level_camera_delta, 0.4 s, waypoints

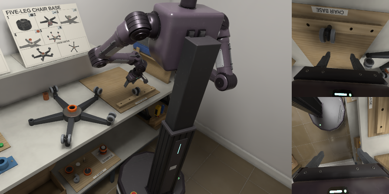R 358 785 1292, 0 100 0, -65 0 76, 110. L -10 834 1305, -32 90 31, -68 1 -73, 65. Base. Camera 961, 8 58 81, 99 -13 0

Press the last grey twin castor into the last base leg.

R501501501 L558514511496499497500 B500500500
